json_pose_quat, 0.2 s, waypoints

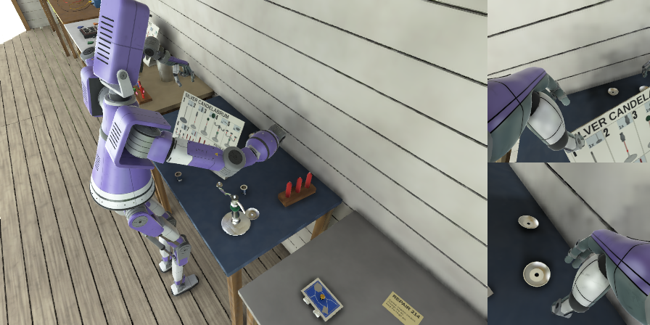R 610 -146 64, -8 13 -99, 82 58 1, 66, tips 15 6 125, 24 88 126, 6 87 125, -10 40 66. L 381 265 332, 4 -34 -94, -100 -9 -1, 37, tips 15 -11 124, 15 -82 125, 6 -44 74, -10 -40 66. Base. Camera -122 -975 1035, 40 59 -70, 82 -57 -1
{"right": {"position": [0.610, -0.146, 0.064], "rotation": [0.066, -0.458, -0.886, -0.037], "gripper": 0.066, "thumb": [0.015, 0.006, 0.125], "index": [0.024, 0.088, 0.126], "middle": [0.006, 0.087, 0.125], "ring": [-0.010, 0.040, 0.066]}, "left": {"position": [0.381, 0.265, 0.332], "rotation": [0.112, 0.726, -0.666, 0.130], "gripper": 0.037, "thumb": [0.015, -0.011, 0.124], "index": [0.015, -0.082, 0.125], "middle": [0.006, -0.044, 0.074], "ring": [-0.010, -0.040, 0.066]}, "base": [0.000, 0.000, 0.000]}

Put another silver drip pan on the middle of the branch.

{"right": {"position": [0.602, -0.117, 0.062], "rotation": [0.071, -0.427, -0.901, -0.035], "ring": [-0.010, 0.040, 0.065]}, "left": {"ring": [-0.010, -0.041, 0.065]}}
